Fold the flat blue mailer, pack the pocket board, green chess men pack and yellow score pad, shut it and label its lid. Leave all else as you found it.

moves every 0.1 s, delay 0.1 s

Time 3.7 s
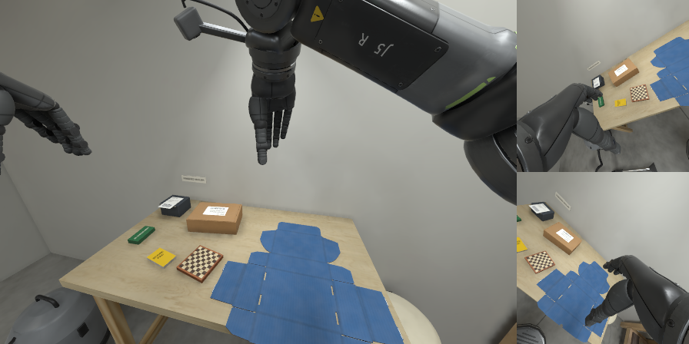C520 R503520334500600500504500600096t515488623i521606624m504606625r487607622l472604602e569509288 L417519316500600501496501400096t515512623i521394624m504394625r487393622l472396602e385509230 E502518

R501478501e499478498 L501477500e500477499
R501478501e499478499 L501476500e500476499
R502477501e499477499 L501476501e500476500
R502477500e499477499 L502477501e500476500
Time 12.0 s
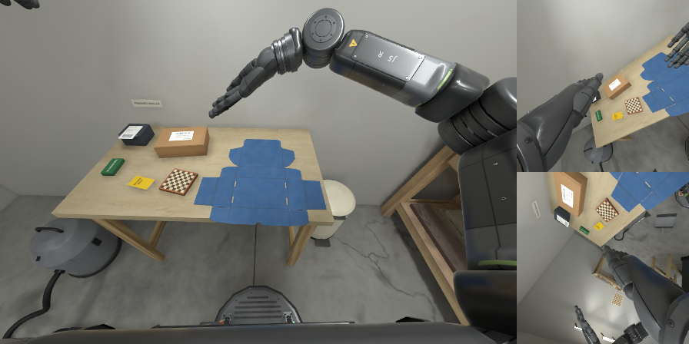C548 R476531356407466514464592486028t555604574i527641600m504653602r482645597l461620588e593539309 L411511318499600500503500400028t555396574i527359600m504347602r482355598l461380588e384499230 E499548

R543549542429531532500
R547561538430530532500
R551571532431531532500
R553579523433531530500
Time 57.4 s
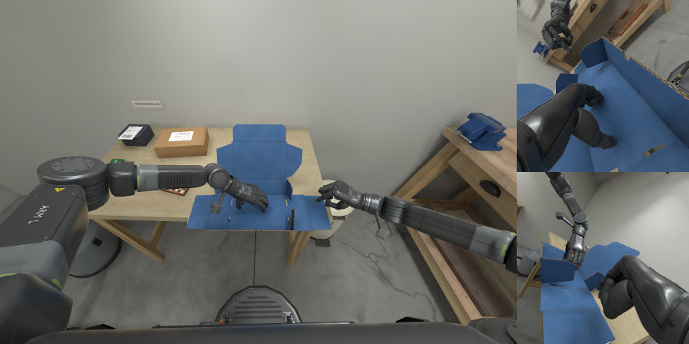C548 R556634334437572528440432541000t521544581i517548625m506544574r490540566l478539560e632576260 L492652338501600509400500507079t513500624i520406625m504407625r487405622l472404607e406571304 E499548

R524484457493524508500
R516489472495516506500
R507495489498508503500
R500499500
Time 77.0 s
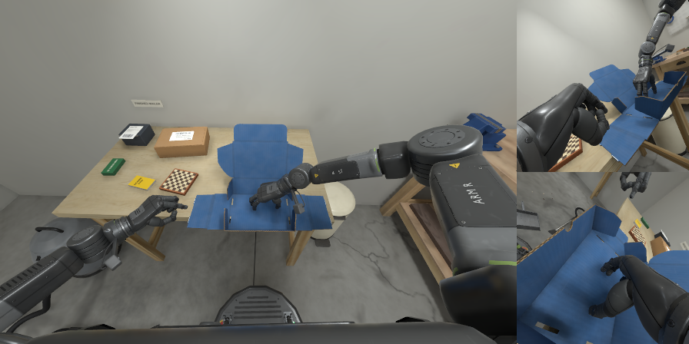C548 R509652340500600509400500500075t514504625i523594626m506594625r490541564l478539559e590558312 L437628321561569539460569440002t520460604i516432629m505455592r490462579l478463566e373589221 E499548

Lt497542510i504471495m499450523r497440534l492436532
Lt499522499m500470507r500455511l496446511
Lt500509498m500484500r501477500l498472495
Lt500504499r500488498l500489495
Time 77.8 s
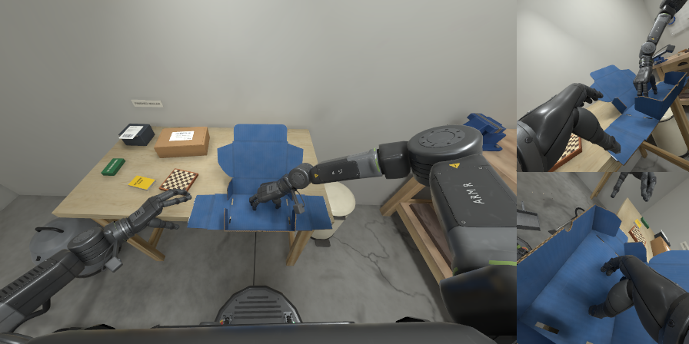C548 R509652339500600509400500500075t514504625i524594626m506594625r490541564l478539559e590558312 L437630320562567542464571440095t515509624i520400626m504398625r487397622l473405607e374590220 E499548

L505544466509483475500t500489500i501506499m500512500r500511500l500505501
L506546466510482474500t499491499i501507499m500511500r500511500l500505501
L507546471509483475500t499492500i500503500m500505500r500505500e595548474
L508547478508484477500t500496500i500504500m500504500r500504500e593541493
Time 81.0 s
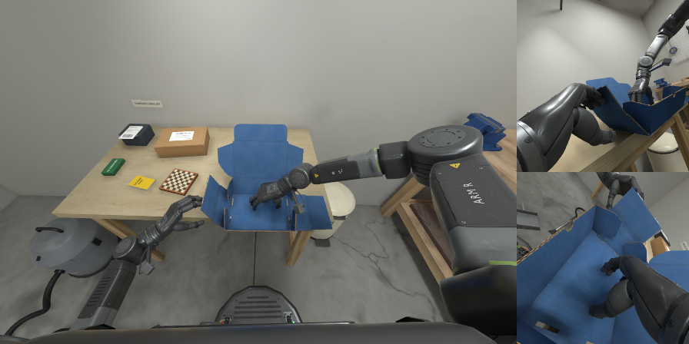C548 R509652340500600509400500500075t514504625i523595626m506593625r490541564l478539559e590558312 L452637324577549542473583452059t515490625i521417625m504416625r488415622l473413609e409625218 E499548

Rt501497500 L518486519506525517500
Ri501499500 L517488522508532516500
Rm500501500 L515491521509531514500
Rr499500501 L514493517508526511500
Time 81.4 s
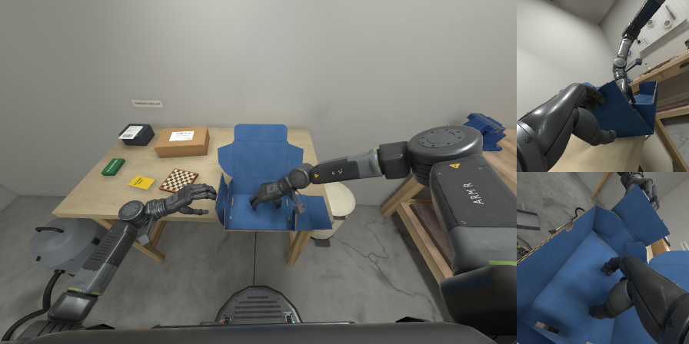C548 R509652340500600509400500500076t514503625i523595625m506593625r491541564l479539558e590558312 L458632331575564519441577474060t515490625i522416625m504416625r488415622l473413609e398620239 E499548

L510496510505516506500i500498501
Rt500497500 L505497504
Rl500500501 Li499499501
hold
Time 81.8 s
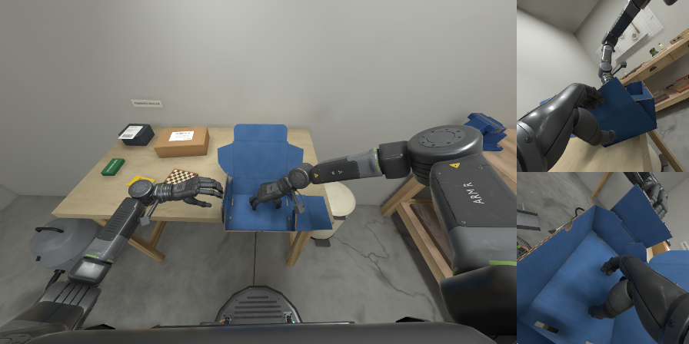C548 R509652339500600509400500500076t515503625i524595625m506594625r490541564l479539558e590558312 L461631333573568509432573491060t515490625i521415626m504416625r488415622l473413609e398617255 E499548

hold
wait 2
L503499500i500499499
hold
hold
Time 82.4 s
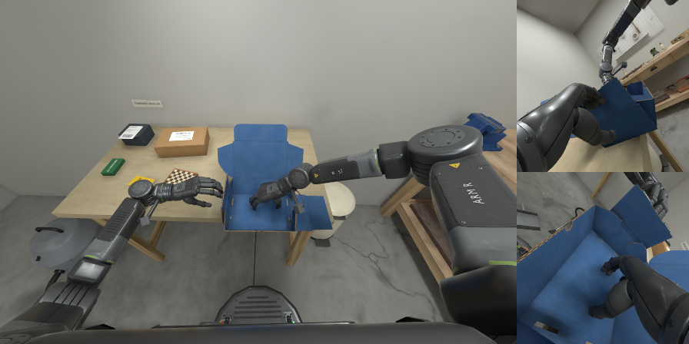C548 R509652340500600509400500500076t515503625i524595625m506594625r490541565l479539559e590558312 L461631334573568509432573491060t515491625i521416625m504416625r488415622l473413609e399617255 E499548

hold
L493503491496485495500e493504467
Rt500494500i500502501m500503501r500499501 L485507482491471489500
Rt500488499i500507500m500508500l500500501 L479513474489463482500
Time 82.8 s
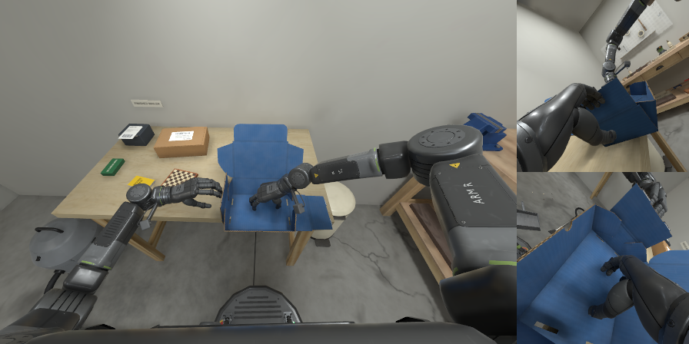C548 R509652339500600509400500500076t515503625i524595625m506594625r490541565l479539559e590558311 L459632332574566515437575481060t515491625i521415625m504415625r488415622l473413609e398618252 E499548

Rt500486499i499509500m500511500 L480514474491464478500
Rm501510499 L480519476494468477500
Rt500495499i500506499m501509500 L481521480497473478500
Rt500497499i500504499m501510500 L484522484499476478500
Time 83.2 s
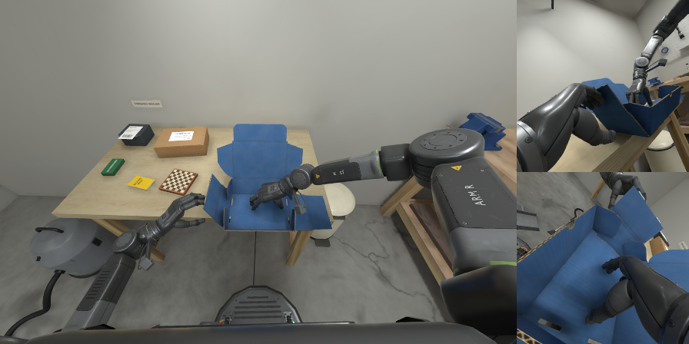C548 R509652340498600510400498500096t515489623i524604625m506600625r490540566l478539560e591559312 L451637324577547544476584452060t515491625i521415625m504415625r488415622l473413609e406624221 E499548

R500501499m501511500 L488523487500476478500i501500501
R500482499i500501500m501511500 L492522489501477479500i500501501e561510479
R500459499i500499500m501508499 L496520491502479482500i500501500
R500442500499501499500t500501501m500499500 L498512495502487489500
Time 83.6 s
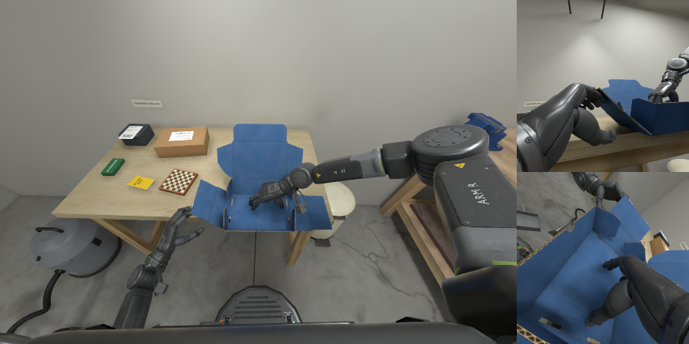C548 R509649339499600509400499500096t515487622i524606624m507612625r490540566l478539560e591557311 L447644319570525568517586451060t515491625i521415626m504415625r488415622l473413609e430629207 E499548

R503442498496503500500m500495501
R507456496490508503500m500495501
R511470495484514505500m500497500
R516483494478519507500
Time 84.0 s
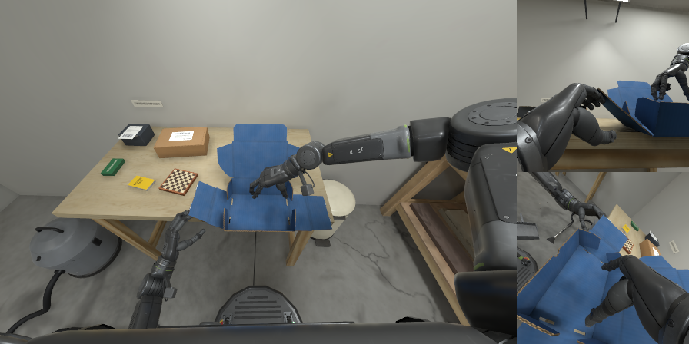C548 R511629338498600501400498507096t515488623i523601626m507608626r490540566l478539560e596544309 L446646319565519573527585454060t515491625i521416625m504415625r488415622l473413609e439630207 E499548

R518488494475521509500
R520493494473523511500
R520494494473525513500
R519496497474526515500
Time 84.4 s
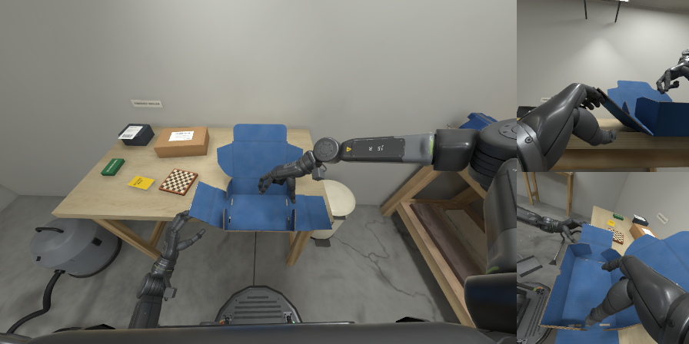C548 R517624334481594471408493538096t515488623i523601626m507607625r490540566l478539560e605548302 L446646319565519573526585454060t515491625i521416625m504415625r488415622l473413609e438630206 E499548

R517498499476526518500 L500500499
R515500502480525519500
R513501503483523519500
R511502504485523520500
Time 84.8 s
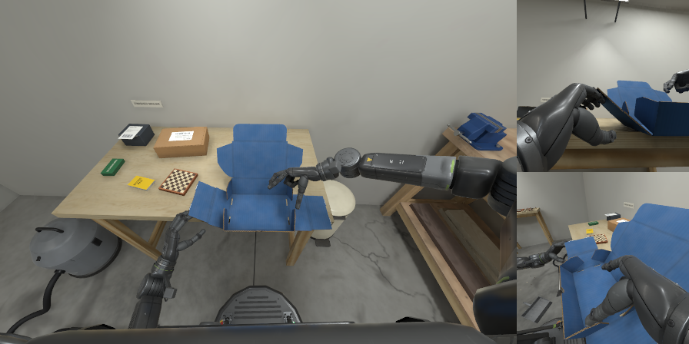C548 R522623334448574457429490569096t515488623i523601626m507607625r490540566l478539560e616558293 L446646318565519573526585454060t515491625i521416625m504415625r488415622l473413609e438630206 E499548

R509503505487523521500
R509504506487525522500
R508504506488524522500
R506503504492516515500
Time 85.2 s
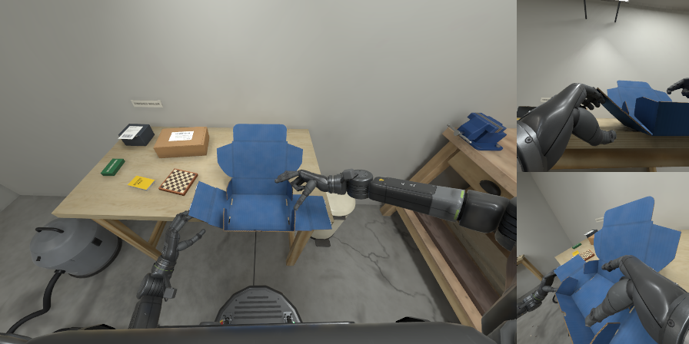C548 R525623336418546467458489590096t515488623i523601626m507607625r490540566l478539560e623571281 L446647318565519573526585454060t515491625i521416625m504415625r488415622l473413609e438630206 E499548

hold
hold
hold
hold
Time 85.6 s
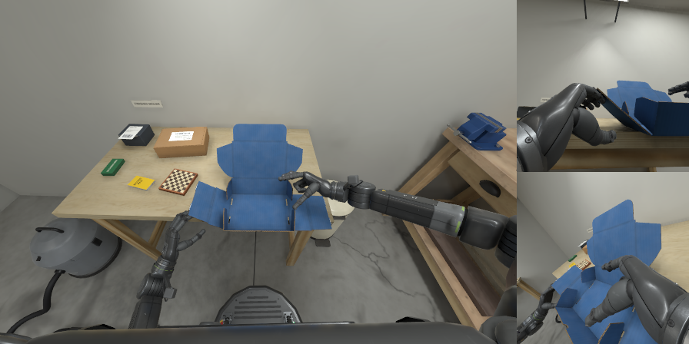C548 R526623337411537474468490594096t515488623i523601626m507607625r490540566l478539560e624578276 L446646319565519573526585454060t515491625i521416625m504415625r488415622l473413609e438630207 E499548

hold
L498499500
L497499501
hold
hold
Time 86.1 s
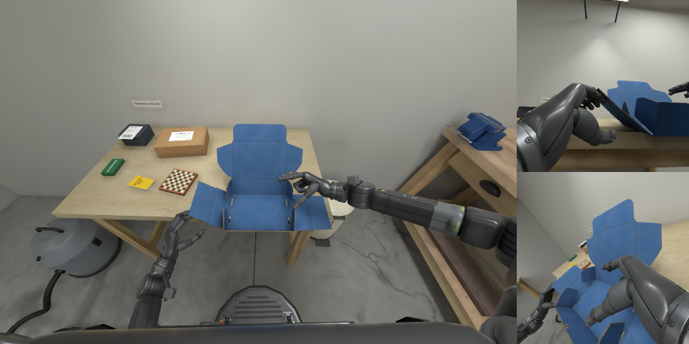C548 R526623337411537473468490594096t515488623i523601626m507607625r490540566l478539560e624578276 L446646319565519573526585454060t515491625i521416625m504415625r488415622l473413609e438630207 E499548

L499500500
hold
R499500501500501500500
R501501502497507506500
R503503504493515514500
R505505505490519518500
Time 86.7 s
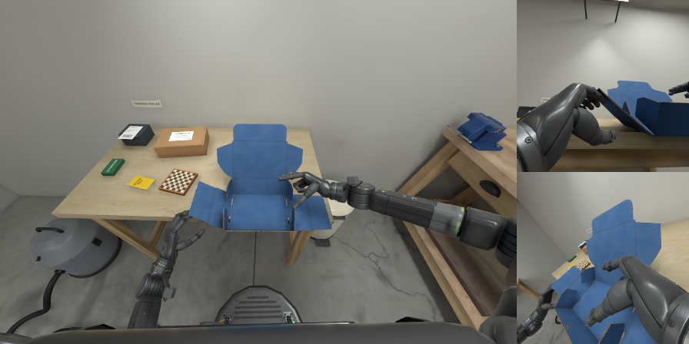C548 R526623338409535476471490595096t515488623i523601626m507607625r490540566l478539560e624580275 L445646319565519573526585454060t515491625i521416625m504415625r488415622l473413609e438630207 E499548

R504506505491519517500
R501512504492517515500
R496521504493515513500
R495523503495510509500
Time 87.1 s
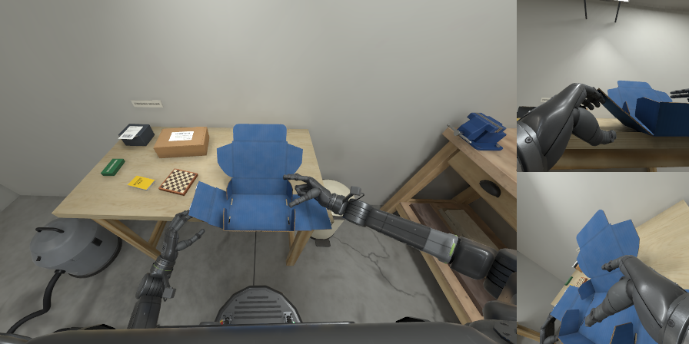C548 R527625340401511497496498600096t515488623i523601626m507607625r490540566l478539560e622594264 L445646319565519573526585454060t515491625i521416625m504415625r488415622l473413609e438630207 E499548

R496518502498505504500
R498510499
R498506495499500499500
R497504490498500499500
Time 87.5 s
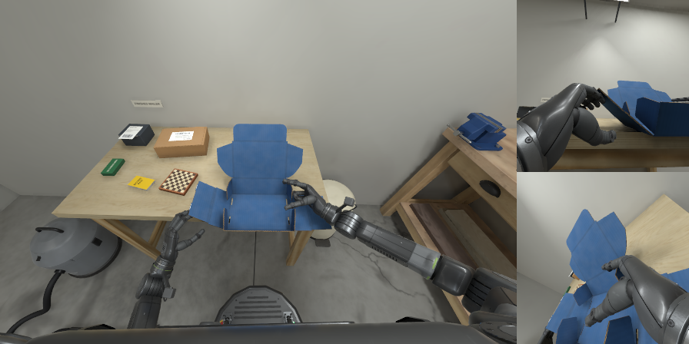C548 R526632341400504506506502600096t515488623i523601626m507607625r490540566l478539560e618603259 L445646319565519573526585454060t515491625i521416625m504415625r488415622l473413609e438630207 E499548

R497504487497500499500m498499500
R496504486496500500500m497499500
R496505487495500500500
R496506488m496499501
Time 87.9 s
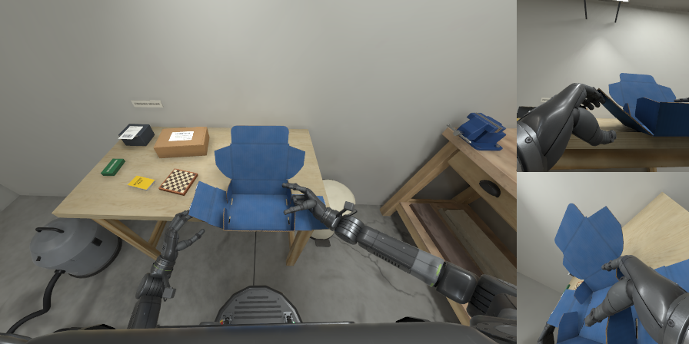C548 R525633337400505506506504600096t515488623i523601626m509606625r490540566l478539560e618604256 L445646319565519573526585454060t515491625i521416625m504415625r488415622l473413609e438630207 E499548

R497507490
R498507493m495501500
R498506495
R499506497501499500500m495503499
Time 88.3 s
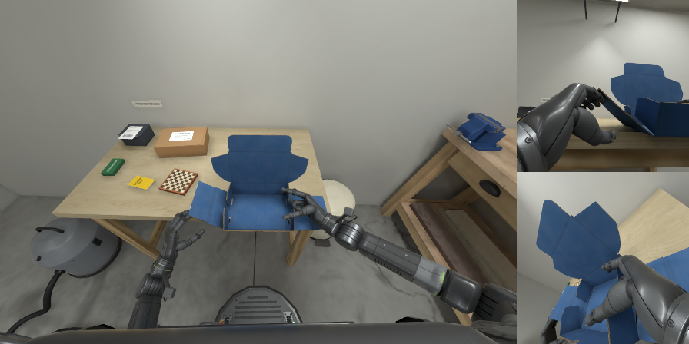C548 R524634333400505506506506600096t515488623i523601626m508604626r490540566l478539560e619605253 L445646319565519573526585454060t515491625i521416625m504415625r488415622l473413609e438630207 E499548

R499507498503499499500
R498508500503500499500m495504499
R498507501
R499506504501500499500
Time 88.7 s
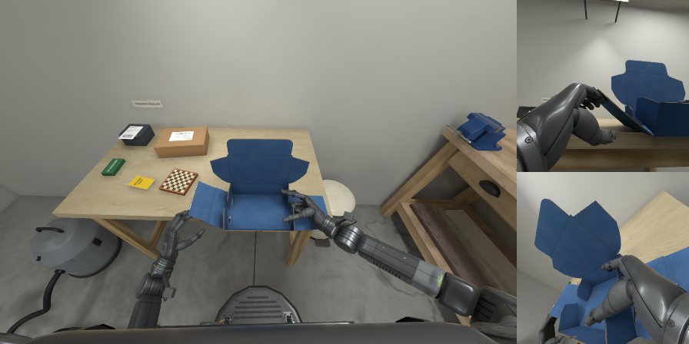C548 R524635331400505506506501600096t517488623i523601626m507605626r490540566l478539560e618606252 L445646319565519573526585454060t515491625i521416625m504415625r488415622l473413609e438630207 E499548

R500505508503499499500m495503499
R500505512505499499500t496500500m495504499
R500505513506500499500m495504499
R500505510504500500500t494500500
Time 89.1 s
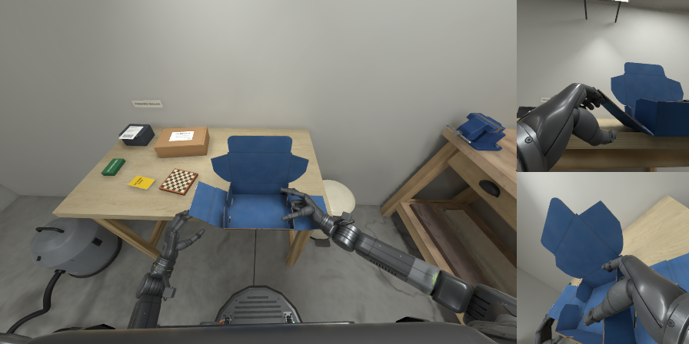C548 R523635334400506505505495600096t518488623i523601626m506606625r490540566l478539560e616607254 L445646319565519573526585454060t515491625i521416625m504415625r488415622l473413609e438630208 E499548

R500505505t494499499
R500505501499500500500t494499499
hold
Rm496500500
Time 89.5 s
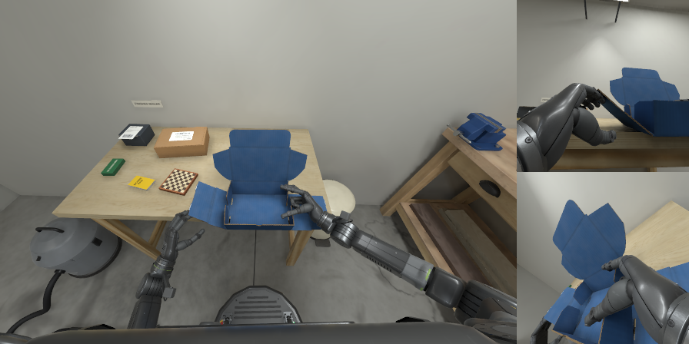C548 R523635336400506506505490599096t516488623i523601626m506608625r490540566l478539560e615608255 L445646319565519573526585454060t515491625i521416625m504415625r488415622l473413609e438630207 E499548

hold
Rt498505501i501500500m499495500
R500506500t500511501i501494499m500489500
R500506500499500500500t500514501i500491499m500487500
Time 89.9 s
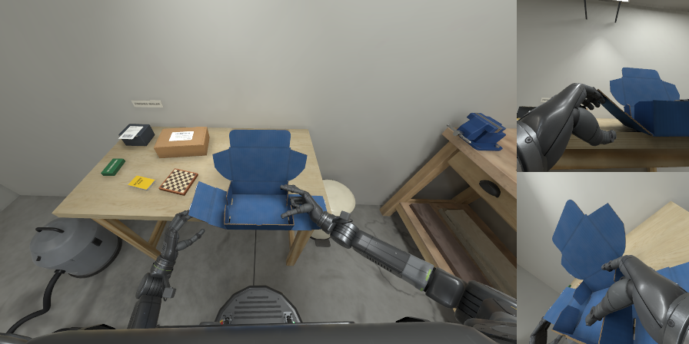C548 R523636336400506506506490599096t515491624i524600626m507605625r490540566l478539560e615608255 L445646319565519573526585454060t515491625i521416625m504415625r488415622l473413609e438630207 E499548

R500505500i500492499m499487501
Ri500491500m498487501
R500504500i500494500m498490500
Rt497500498i500495500m499495500
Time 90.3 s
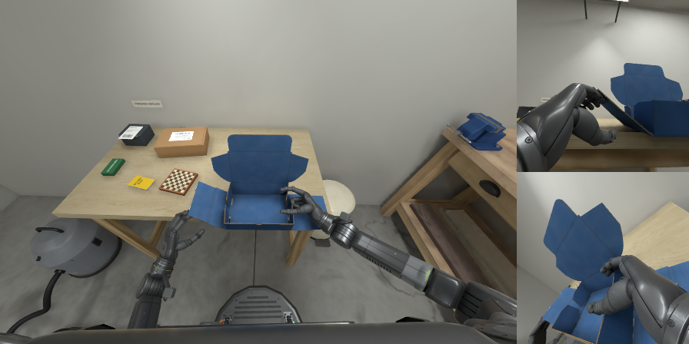C548 R524636336400506506506490599067t519507626i524588626m507589626r490540566l478539560e615609254 L445646319565519573526585454060t515491625i521416625m504415625r488415622l473413609e438630207 E499548

Rt495500499i500497500m499497500
R499505499500499500500t495502499
R499506499t495506500i500496500m499495500
Rt496519498i499490499m499489498r500501498l501500498
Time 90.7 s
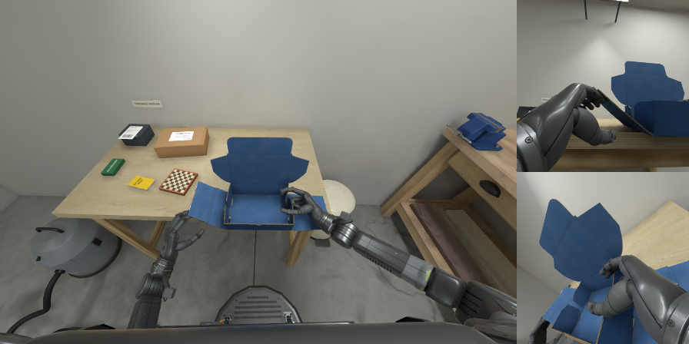C548 R524636336400506506505490599059t520510625i524584626m507585625r490540566l478539560e615608255 L445646319565519573526585454060t515491625i521416625m504415625r488415622l473413609e438630207 E499548

R499506498t496523497i499488499m499488498r500500497
R499506499t496511498i500495500m499494499r500500497l501501497
Rt496497500i500502500m499501500r500500497
Rt497489502i500506501m499503501r500500497l501500498
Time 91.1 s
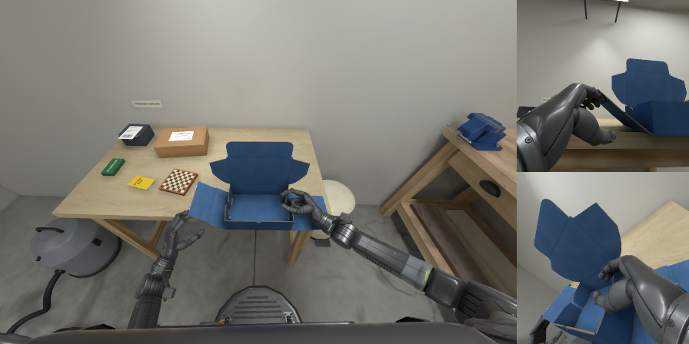C548 R524637336400506506505490599030t519530623i523574625m507576624r490540563l479540557e615609255 L445646319565519573526585454060t515491625i521416625m504415625r488415622l473413609e438630207 E499548

R499505499t497488502i500506501m499504501r500500497l500500498
Rt497489501m499504501l500500498
Rt496490500i501503499m499504500r500501498l500501498
Rt495491500r500501500l500501500
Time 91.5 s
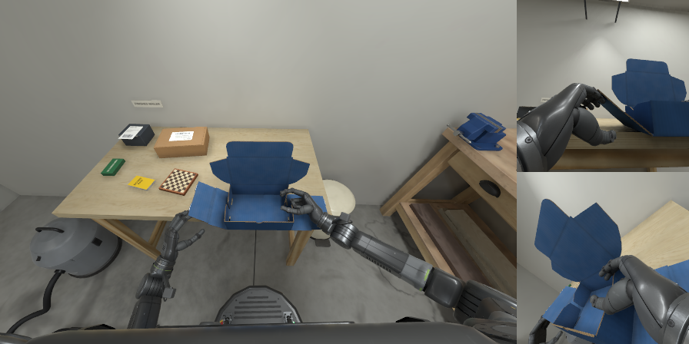C548 R524637336400506506505490599044t520521624i523580626m507580625r490540560l479540554e615609255 L445646319565519573526585454060t515491625i521416625m504415625r488415622l473413609e438630207 E499548

Ri500502500r500501502l500500501
Rt495493500m499502500l501499502
Rr500500502l500500502
R500506500t495494500i500501500m499502501r500500502l500500502 L501495504499506505500
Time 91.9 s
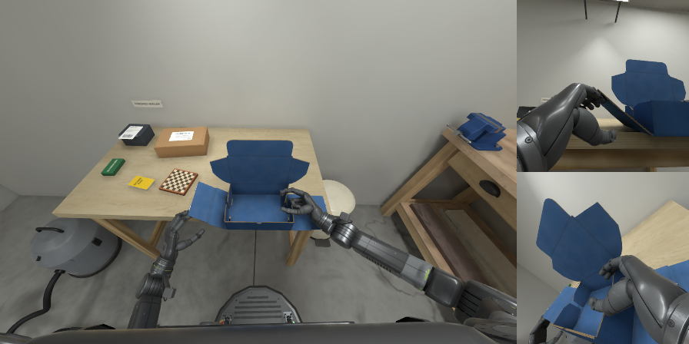C548 R524637336400506505505490599051t520516625i523583626m507582625r490541561l479540555e615608255 L445646319565519573526585454060t515491625i521416625m504415625r488415622l473413609e438630207 E499548

R500506501t495492500i500503500m499504501r500500502 L502487508498514512500
R500506502t495490500i500505500m499506501r500499503l501499503 L504480511498520518500
Rm499506500r500499503 L507479512498522519500e438489519
Rt494492499i500503500 L509480513499521519500e442487525
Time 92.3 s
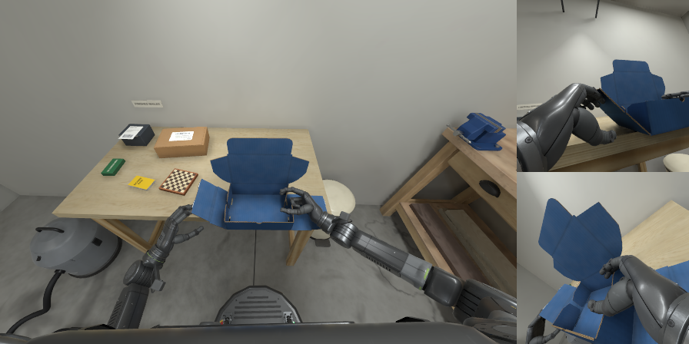C548 R524637336400506505505490599060t520511625i523587626m508585626r490540564l479539558e615608256 L447642321574533559502586450060t515491625i521416625m504415625r488415622l473413609e426629209 E499548

Rt493492499m498504500r500500502l500500501 L512481515500519518500e449486530
Rt492493498m497503499r500500502 L515482516501518518500
R501506499t491493498m497503499 L517484516502517517500
Rt490494498m496502499 L517485518504522517500
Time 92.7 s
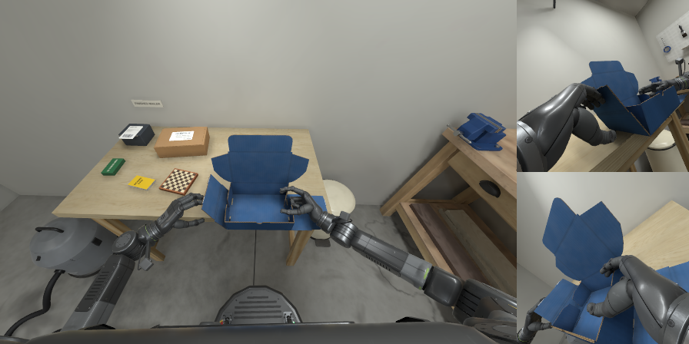C548 R524637336400506505505490599067t520506625i523589626m508588625r490540566l479539560e615608255 L452635325576552539468583453060t515491625i521416625m504415625r488415622l473413609e406624220 E499548

Rt490494499m496502500 L517488521507530517500
Rt489495499 L515490522509533515500
Rt495502500i500499500m499498500r500500499 L515493520509529512500
Rt497509500i500497500m499495500r500500497l500500498 L518495515506524507500
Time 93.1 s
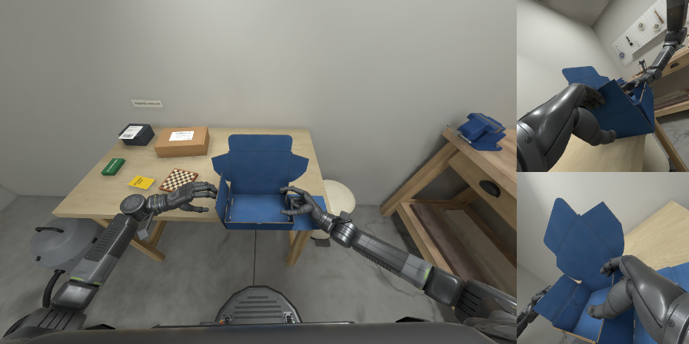C548 R524636336400506506505490599070t517504624i523589626m507590625r490540567l479539560e615608255 L458632332574565516438576480060t515491625i521416625m504415625r488415622l473413609e397618244 E499548

Rt498514500i500494500m499493500l501500497 L522498512503522503500
Rt498509500m498496500r500500497 L526503507501516501500
Rt497501500i500499500m498500500r500500497l501501497 L528508504501508502500
Rt496495500i500502500m498503500r500500497 L526510500500502504500i500498501e508502507
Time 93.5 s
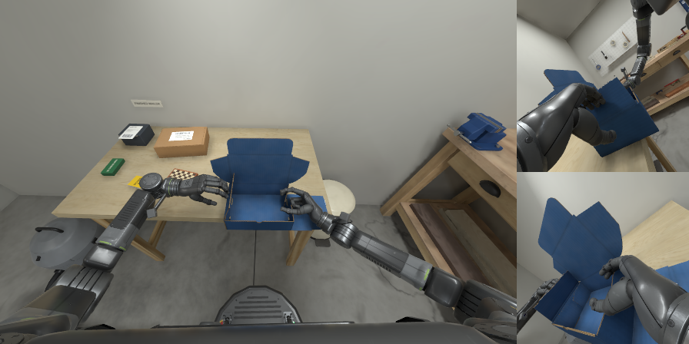C548 R524637336400506506505490599051t519517625i523583626m508583625r490540563l479539557e615608255 L466632335573568500432573500059t515491625i521417625m504416625r488415622l473413609e402616263 E499548

Rt496494500i500503500r500500497l500500498 L523510500500500506500i500497500
Rt496494500m498504501r500501498l500500499 L518507500500499510500i500499500
Rt496494500i500502500r500501500 L514506500500499514500i500501500
Rt496494499l500500501 L511505500500500518500i500501500
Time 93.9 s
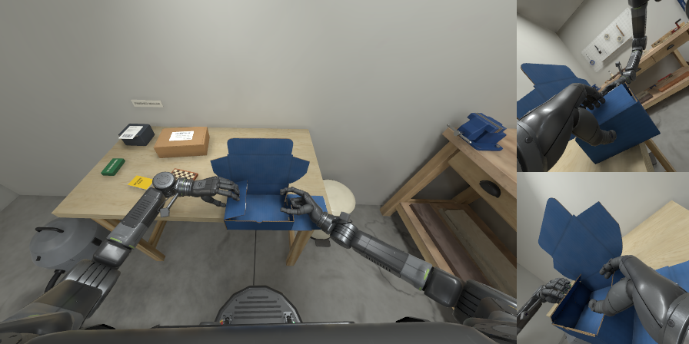C548 R524637336400506506505490599057t519513625i523586626m508584625r490540560l479540554e615609255 L474636335566575499425566501060t515491625i521415625m504416625r488415622l473413609e404617266 E499548

Rr500500502l500500502 L509505500500500519500m500499501
Rt496495500i500501500m498503500r500500502l500500502 L508505501501500520500
Rt496495500r500500502l500500502 L507505501501500519500
Rr500500502 L504504500500500514500
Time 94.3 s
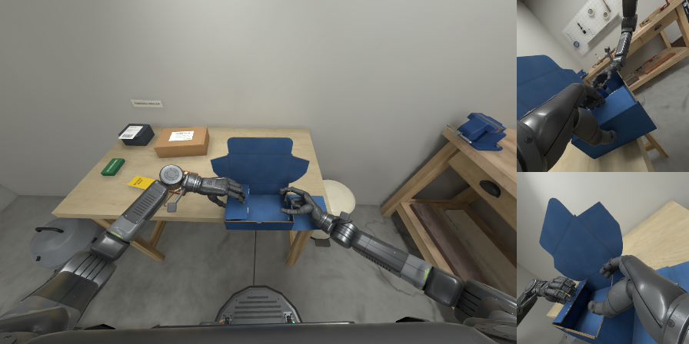C548 R524637336400506505505490599061t519510625i524587626m508586626r490541562l479540556e615608255 L477638335544590500410544501061t515491625i521416626m504415626r488415622l473413609e401613270 E499548

L502502500500500507500
Rl501499501
Lm500500499
Rr500500501
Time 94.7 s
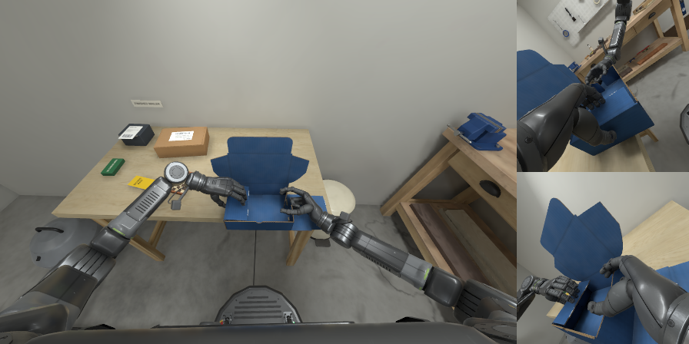C548 R524637336400506505505490599062t519510625i524587626m508586626r490541564l479539558e615608255 L477639335536593500407536501061t515491625i521416626m504415626r488415622l473413609e401611272 E499548

L501501501500500501500t500498500i500503500r500503500l500503500
Rt496495500i500502500m498503500l500500501 L502504500500500507500t500496500i500505500r500505500l500505500
R501506498t496494500i500503500m498504500r499500501 L503506500500500514500t500501500r500505500l500505500
Rt496493499i500503500m498505500l500500501 L503507500500500517500t500499500i500501500
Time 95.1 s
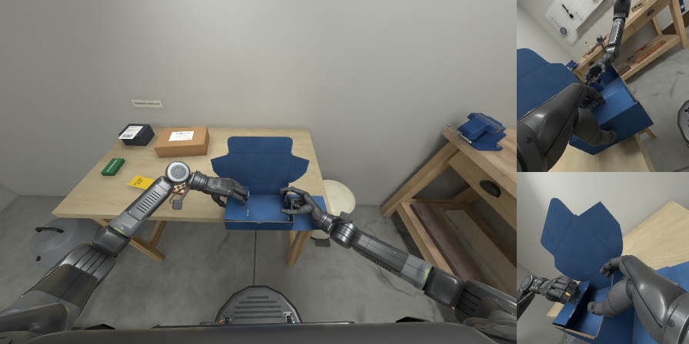C548 R524637336400506505505490599065t519508625i524589626m508587626r491540565l479539559e615608255 L477640335531595500405531501059t515490625i521417626m504415625r488418622l473417609e401611273 E499548

Rr500500501l500500501 L502508501500500516500t500493500i500502500m500502501
Rt494494499m498504500 L501509501500500515500i500502500r500501500
Rt493494499m497504500r500500501 L500509501500500515500t500493499i500503500m500503500r500502500l500502500
Rt492494498m497504499 L500510500500500515500t500494499i500505499m500504499r500504500l500503500
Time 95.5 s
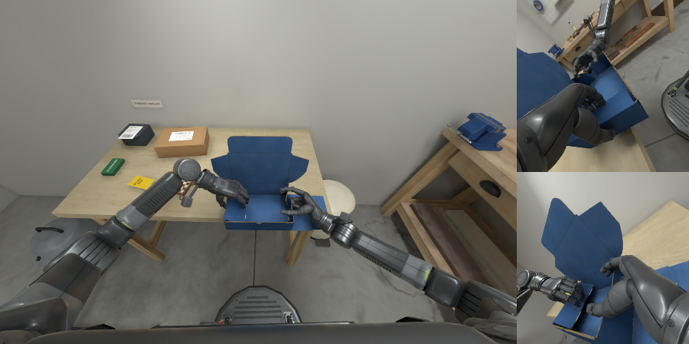C548 R524637336400506506505490599070t520505625i524591626m508590626r490540566l479539560e615608255 L477643335509600500400509501053t515486625i521420625m504416626r488421622l473419609e402608278 E499548

Rt491494498m496503499 L500510500501500514500t500494499m500504499r500504500l500504500
Rt491494498m496503499 L500510500500500512500i500505500m500504500r500504500l500504500
Rt490494499 L499509500500500510500t500495500r500503500
Rt490495499 L498508500500500508500t500495500m500502500r500503500l500502500
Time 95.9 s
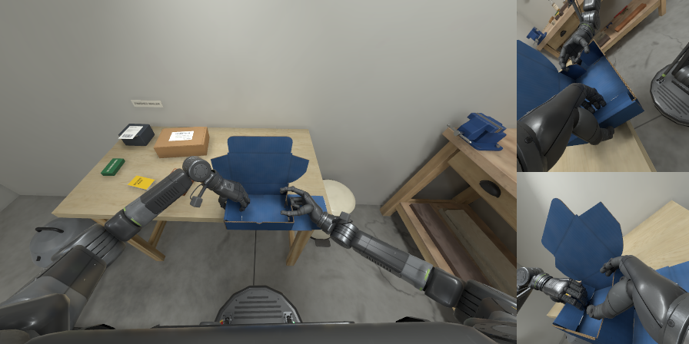C548 R524636336400506505505490599073t518503624i524591626m507591625r490540566l479539560e615608255 L476647335492600500400492501044t515482624i521425625m504421625r488425622l472424609e404606282 E499548

Rt489495498 L498507500500500506500t500495500i500503500m500503500r500503500l500502500
L498506501500500505500t500495500i500504500r500503500l500503500
Rt496502500m499499501 L498506501i500504500m500503500r500503500l500503500
Rt498508500i500497500m500496500r500500497l500500498 L498504501t500495499i500504500m500503500r500503500l500503500
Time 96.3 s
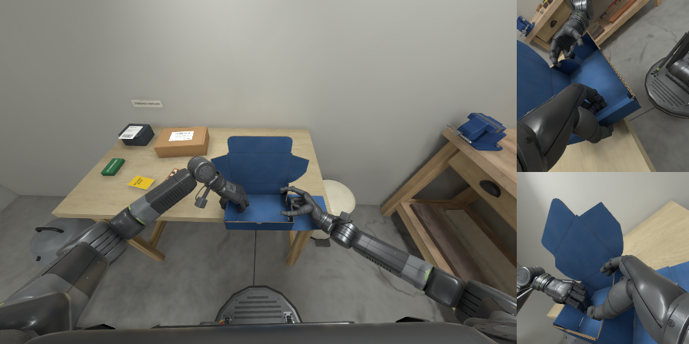C548 R523636336400506506505490599074t517502624i524591626m506592625r490540566l479539560e615608255 L475649335483599500401483501036t515478624i521428625m504424625r488429622l472427609e406605284 E499548

Rl501500497 L498502500t500494499i500505500m500503500r500503500l500503500
Rt497505500r500500497 L497501500t500493499m500503500l500503500
Rt496499500i500501500m498500500r500500497l501501497 L497500500500500498500t501492499i500505499m500503500r500502500
Rt496497500 L497499501500500496500t501491498i500506498m500504499r500503500l500502500
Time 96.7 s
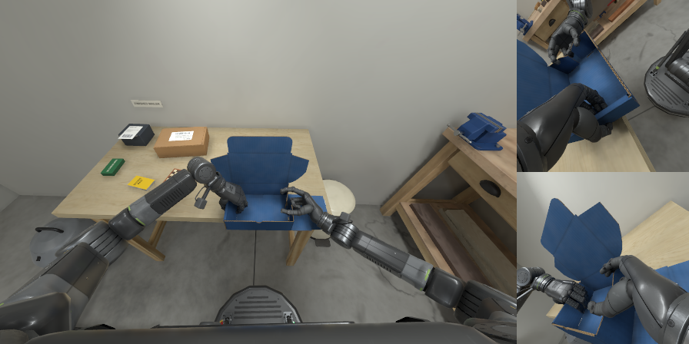C548 R524637336400506506505490599063t519510625i524588626m509589625r490540563l479539557e615608254 L474650335483599500401483501030t515474624i521431625m504428625r488432622l472430609e405605284 E499548

Rt496496500m498501501r500501498l500501499 L496499500500500495500t501490498i500508498m500504499r500503499l500502500
Rt496496500i500501500r500501500 L495499501500500494500t501490497i500509498r500504499l500502500
Rt496496500r500500501l500500501 L495498501500500493500t501489497i499510498r500504499
Ri500501500m498501500r500500502l500499502 L495497501500500493500t501489498i499510498m500503500l500501500
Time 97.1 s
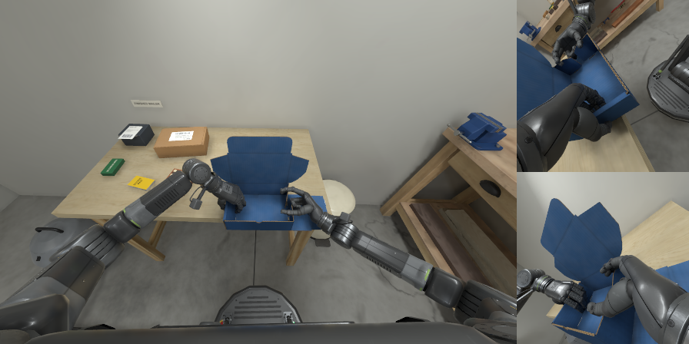C548 R524637336400506506505490599067t519507625i524590626m509590626r490541561l479540555e615608254 L473650335490600500400490501025t516471623i521432625m504431624r487433622l472433609e404606281 E499548

Rt496497500r500500502 L495497500500500493500t501489497i499512497m500504499r500505499l500501500
Rt496497499r500500502 L494497501500500492500t501488497i500513497m500505499l500502500
Rl500500501 L494498501500500492500t501487496i500514496m500506498r501506498
L495498501500499493500t501486496i500514496
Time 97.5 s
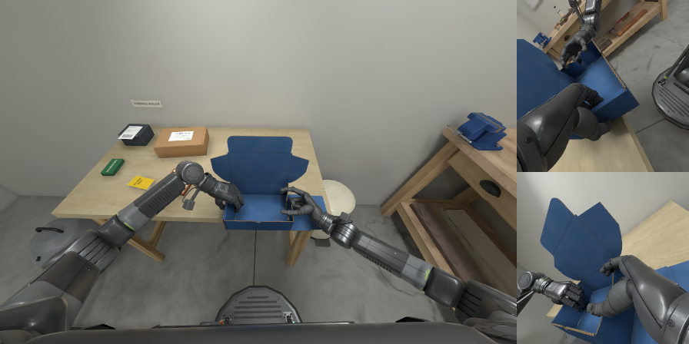C548 R524637336400506506505490599069t520506625i524590626m509590625r490541563l479539557e615608254 L472649335501600500400501502022t515469623i521432625m504432625r487433622l472434609e401607279 E499548

Rr500500501 L496498501500499495500t501485496i499515496m500506499r501506498
Lt501484495m500506498l500501500
Rl501500501 Lt501484495i499516495m501507498
Rt495497500i500501500 L498498501500500499500t502483494i500516495m501507498l500502500
